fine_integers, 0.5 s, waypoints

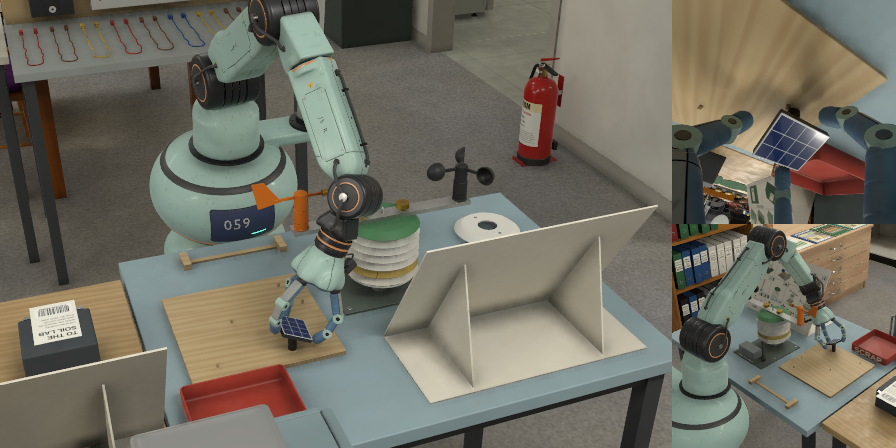R 528 -48 55, 3 -47 -88, 100 0 4, 74, tips 0 -42 146, 41 22 146, -41 22 146. Base. Camera 1753 -447 979, -81 32 -49, 37 93 0
52839,-4788,5514,19426,19322,-4441,7399,0,-4190,14552,4133,2205,14621,-4087,2162,14593,0,0,0

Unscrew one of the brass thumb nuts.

52774,-4259,6706,19425,19322,-4445,7381,0,-4397,14596,3975,2204,14622,-3945,2187,14694,-9,17,0
